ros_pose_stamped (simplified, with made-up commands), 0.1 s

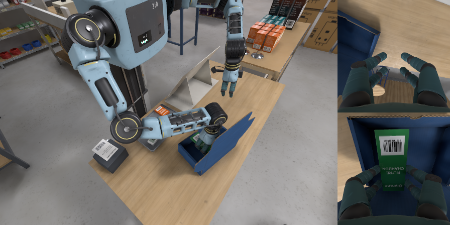R 442 -93 912, 0 0 -100, 36 93 0, 47, tips 18 -33 130, 19 30 131, -19 31 131, -19 -32 131. L 424 177 1028, 10 0 -99, -10 99 -1, 28, tips 19 22 131, 19 -22 131, -19 -22 131, -19 22 131. Base. Camera 522 -482 1566, -39 54 -74, 84 53 -6
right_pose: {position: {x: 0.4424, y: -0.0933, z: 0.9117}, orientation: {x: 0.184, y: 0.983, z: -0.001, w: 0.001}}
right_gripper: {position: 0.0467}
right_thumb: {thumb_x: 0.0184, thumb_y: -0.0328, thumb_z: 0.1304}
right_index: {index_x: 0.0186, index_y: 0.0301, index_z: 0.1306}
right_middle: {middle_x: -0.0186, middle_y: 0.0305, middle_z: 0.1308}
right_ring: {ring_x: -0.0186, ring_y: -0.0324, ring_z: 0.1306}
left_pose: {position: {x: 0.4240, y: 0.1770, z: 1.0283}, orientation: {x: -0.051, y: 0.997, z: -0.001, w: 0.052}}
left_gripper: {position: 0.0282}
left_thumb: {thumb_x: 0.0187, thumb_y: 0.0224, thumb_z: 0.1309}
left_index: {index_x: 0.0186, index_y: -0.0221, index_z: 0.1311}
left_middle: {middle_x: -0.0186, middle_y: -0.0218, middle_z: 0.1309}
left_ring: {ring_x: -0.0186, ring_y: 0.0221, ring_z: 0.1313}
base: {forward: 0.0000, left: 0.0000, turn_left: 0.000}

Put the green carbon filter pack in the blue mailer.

right_pose: {position: {x: 0.4411, y: -0.0916, z: 0.8897}, orientation: {x: 0.184, y: 0.983, z: -0.001, w: 0.001}}
right_gripper: {position: 0.0320}
right_thumb: {thumb_x: 0.0184, thumb_y: -0.0226, thumb_z: 0.1286}
right_index: {index_x: 0.0186, index_y: 0.0148, index_z: 0.1274}
right_middle: {middle_x: -0.0186, middle_y: 0.0142, middle_z: 0.1275}
right_ring: {ring_x: -0.0186, ring_y: -0.0162, ring_z: 0.1276}
left_pose: {position: {x: 0.4241, y: 0.1770, z: 1.0282}, orientation: {x: -0.051, y: 0.997, z: -0.001, w: 0.052}}
left_gripper: {position: 0.0277}
left_thumb: {thumb_x: 0.0187, thumb_y: 0.0214, thumb_z: 0.1304}
left_index: {index_x: 0.0186, index_y: -0.0212, index_z: 0.1305}
left_middle: {middle_x: -0.0186, middle_y: -0.0214, middle_z: 0.1309}
left_ring: {ring_x: -0.0186, ring_y: 0.0222, ring_z: 0.1316}
